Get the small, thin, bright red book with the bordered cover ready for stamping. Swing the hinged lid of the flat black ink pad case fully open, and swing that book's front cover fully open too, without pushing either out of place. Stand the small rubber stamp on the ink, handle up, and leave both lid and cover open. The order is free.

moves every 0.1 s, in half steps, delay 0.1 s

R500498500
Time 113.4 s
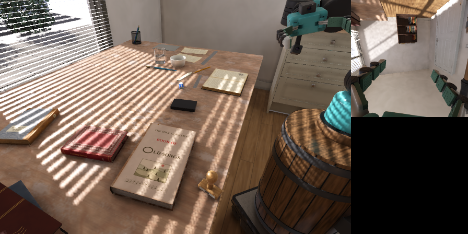C535 R581532365476507403593474475116

R492504509507500504500
R479512522515502510500
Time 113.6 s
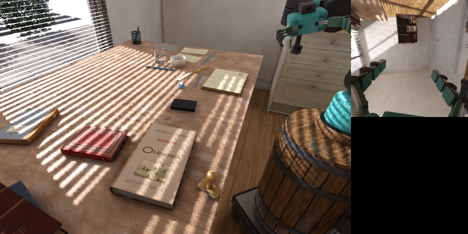C535 R581532365476507403593474475116

R463526540526502519500
R449540558538500526500
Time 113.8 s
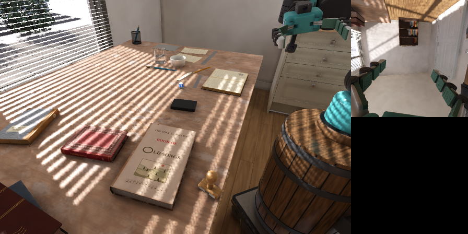C535 R578534368474513404594481472116

R441550567544498531500
R440556568547496530500
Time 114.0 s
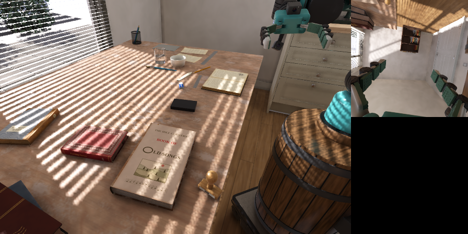C535 R573538373473521406595492471116

R441558567549494531500
R444560566550492529500
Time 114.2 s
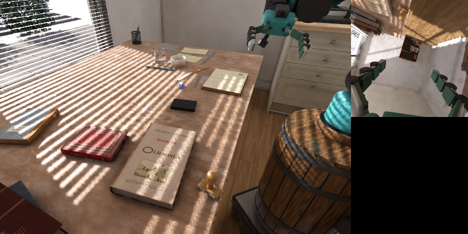C535 R565546383471537412596512474116

R445562564550488529500
R446562563551486528500
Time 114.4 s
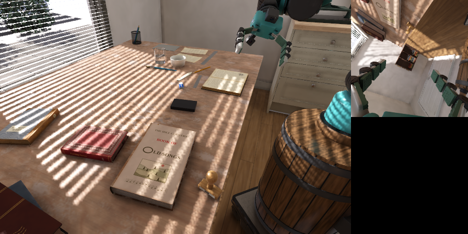C535 R559553390469549418594527481116

R447562561549484527500
R450562560550480525500
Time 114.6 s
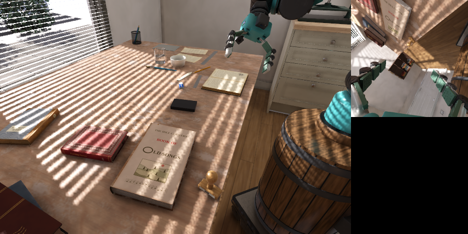C535 R553560397468560426592539493116

R450562560549478524500
R451562559550478522500
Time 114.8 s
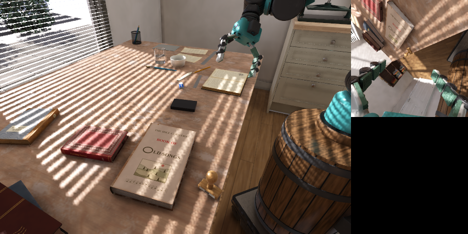C535 R547567404468569435588548508116

R452562557549476519500
R453562555549472519500
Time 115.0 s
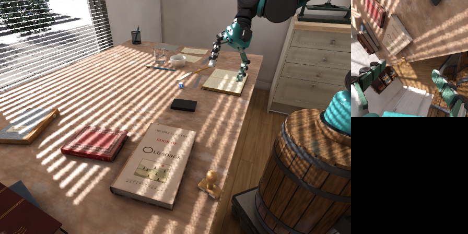C535 R542574410468577445582552525116

R452560557549472517500
R453560555548470514500
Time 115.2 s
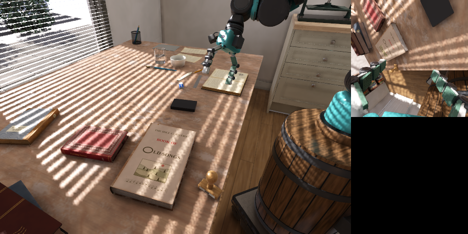C535 R536581417468584456574551543116

R454558554548468514500
R454558554547468511500
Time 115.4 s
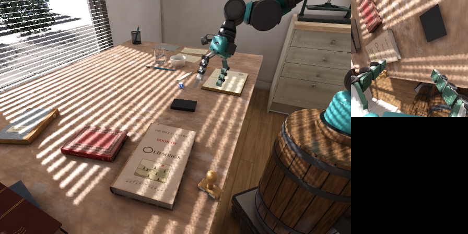C535 R531588423468589467566546560116

R454558554547468508500
R452558553545466507500
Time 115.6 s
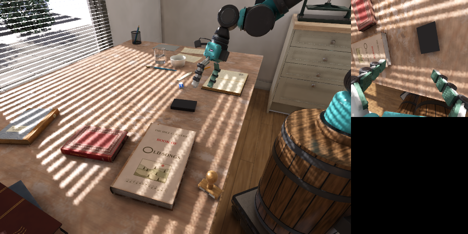C535 R526594429468592479556537574116

R452554553546466506500
R453550551546466503500
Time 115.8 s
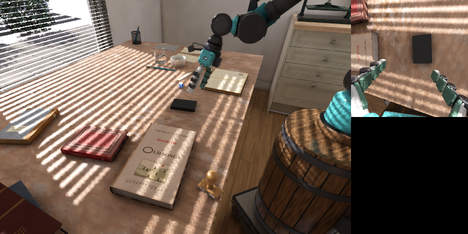C535 R520601435468594490544524586116

R460542541539470501500
R469528530528478501500
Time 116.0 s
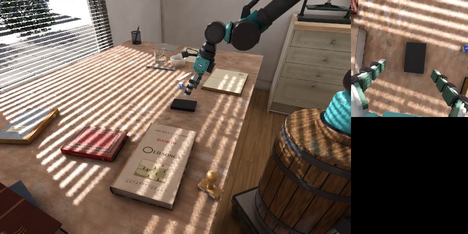C535 R515607441468595501532510594116

R483514515516488501500
hold
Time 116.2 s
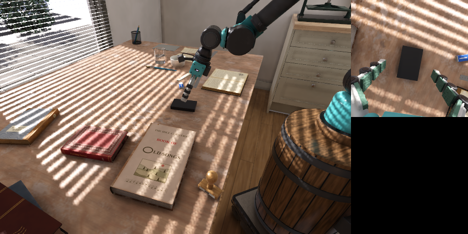C535 R513609443467594506526503596116

R502498501
hold
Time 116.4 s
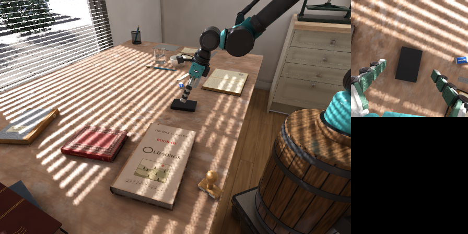C535 R512610444467594508525500597116

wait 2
R503496499
R504494498
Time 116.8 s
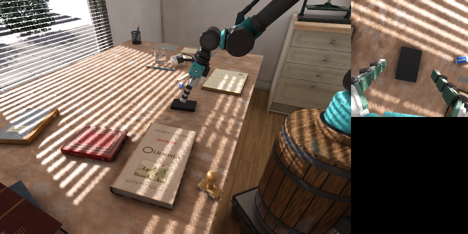C535 R512610444467594508525500597116

hold
hold
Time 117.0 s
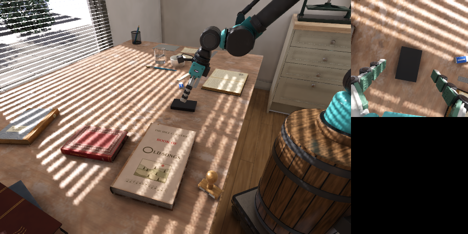C535 R512610444467594508525500597116

R503498499
R500510500
R496522502
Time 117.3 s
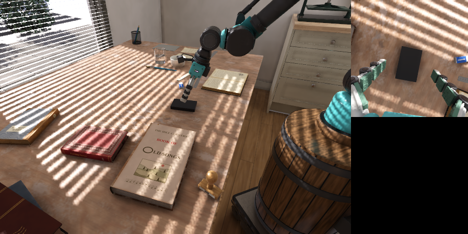C535 R512610444467594508525500597116

R493530503
R496530502500500500460
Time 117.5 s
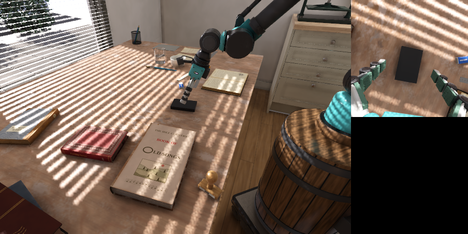C535 R511612444467594508525500597116

R496524502502500501460
R497514501500500500460
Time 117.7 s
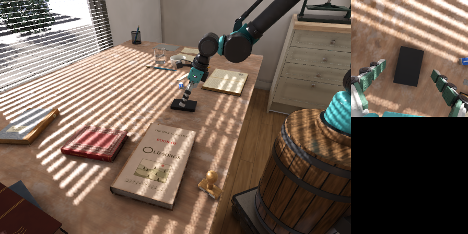C535 R511615444467594508525500597116

R498506499
hold
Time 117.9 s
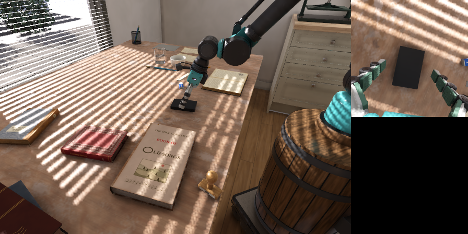C535 R510618444467594509525500597116

R503496499502500501460
R503496499502500501468
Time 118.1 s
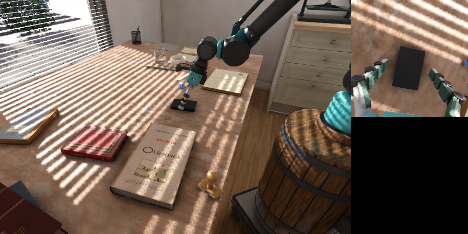C535 R510619444467594508525500597101

hold
hold
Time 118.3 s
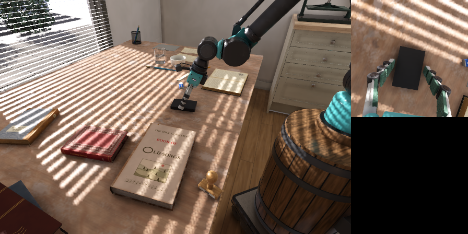C535 R510619444467594509525500597073

R501494498507500497495
R501492498515500495500
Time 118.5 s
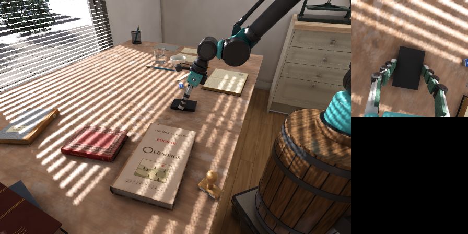C535 R510619444467594509525500597072

R502490494525500494500
R501488491530500493500
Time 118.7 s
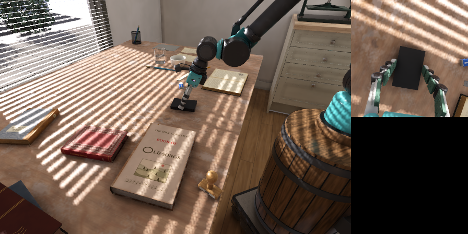C535 R510618444469594514525494597072

R499488490534500491500
R498488492533500493500
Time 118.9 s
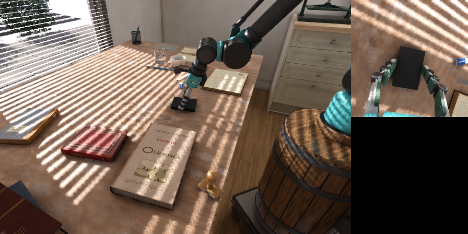C535 R510617443471593524524482595072

R498488492530500493500
R500490493528500494500
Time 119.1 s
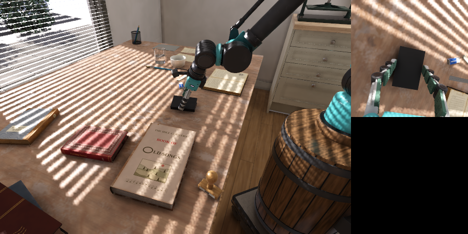C535 R509616442474590536524470592072

R500492493517500496500
hold
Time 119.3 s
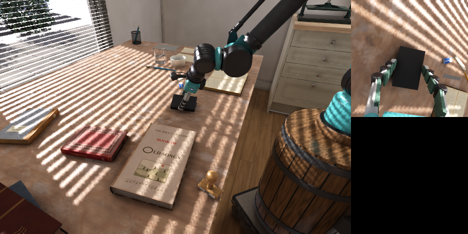C535 R509615442476586545523459589071

hold
hold
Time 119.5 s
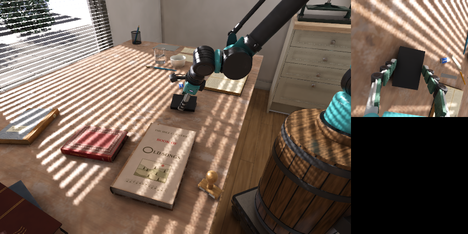C535 R509615441477585547522457588071

R502498501500500500510
hold
hold
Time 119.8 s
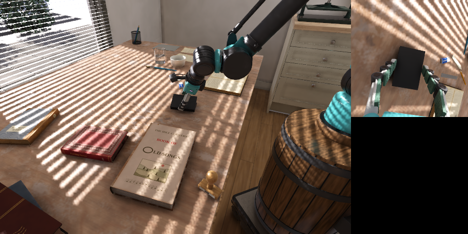C535 R509615441477585547522457588071

R503496499
hold
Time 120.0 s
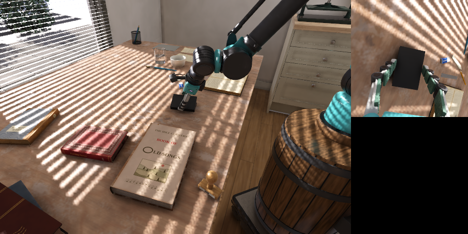C535 R509615441477585547522457588071

hold
R502498501492500502500
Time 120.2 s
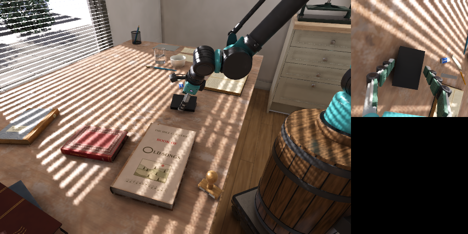C535 R509615441477585547522457588082

R502498504480500506500
R504496505469500508500
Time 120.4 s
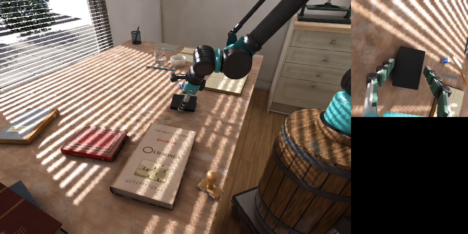C535 R509615441477585547522458588082

R502494504466500509500
R502494504463500510500
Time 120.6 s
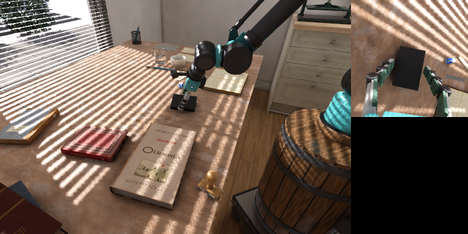C535 R509615442474590535524470593082

R502494504463500510500
R501494503465500511500
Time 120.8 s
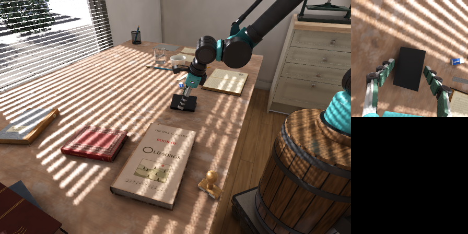C535 R509615442471593523525484596082

R502494501466498509500
R503494499464498508500
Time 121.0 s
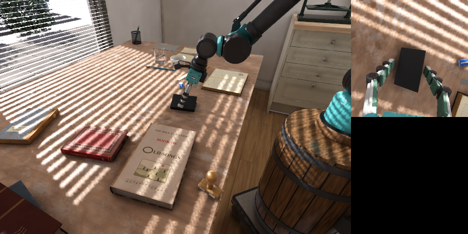C535 R509615443467594510525498597082

R503494499463500510500
R501490498466500509500
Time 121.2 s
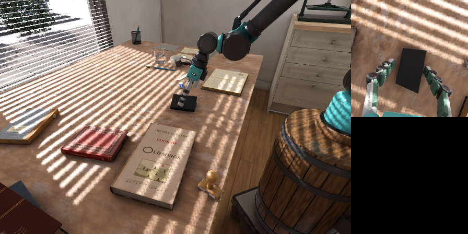C535 R509614443465594501524508597082

R500482496469500508500
R499470487477500507500
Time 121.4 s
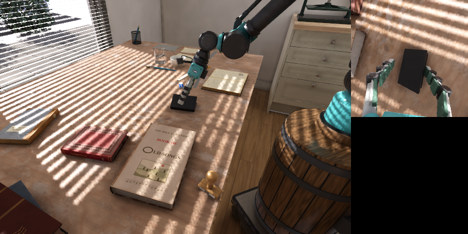C535 R509614443461591485524525594082

R496458476486500503500
R495454463492500502500
